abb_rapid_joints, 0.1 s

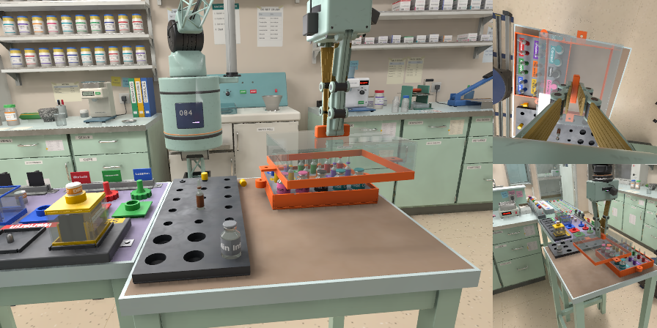R joints -21 59 65 -1 54 -70, 965 366 201, 3 0 -100, 100 3 3, 15. Torso joints 264. Base. Camera 1572 137 306, -96 8 -29, 9 100 -3
MoveAbsJ [-21.5,59.1,65.1,-0.5,54.2,-69.9], vmax, fine, tool0;
g_MoveTo 15.2;
Set_torso [263.8];
Set_base [0.0,0.0,0.0];

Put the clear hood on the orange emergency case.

MoveAbsJ [-22.8,55.6,73.6,-0.5,50.7,-67.6], vmax, fine, tool0;
g_MoveTo 8.8;
Set_base [0.0,-0.2,0.0];
